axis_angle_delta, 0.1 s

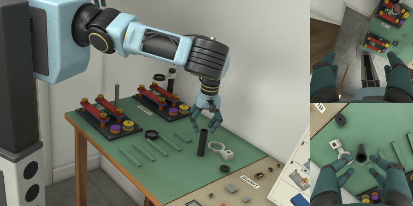R 369 -436 104, 0 0 -100, -56 83 0, 35, tips 19 -26 131, 19 26 131, -19 26 131, -19 -26 132. L 398 106 438, 0 0 -100, 0 -100 0, 112, tips 19 66 131, 19 -66 131, -19 -66 131, -19 66 131. Base. Camera -737 -825 759, 79 42 -45, 50 -86 8

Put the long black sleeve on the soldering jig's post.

right position: 0.0 0.0 -0.8; rotation: -0.70 -0.70 -0.13 0.1; gripper: 3.6; thumb: 0.0 0.0 0.0; index: 0.0 0.0 0.0; middle: 0.0 -0.1 0.0; ring: 0.0 0.1 0.0
left position: 0.0 0.0 0.0; rotation: -0.93 0.37 0.05 0.1
base: 0.0 0.0 0.0
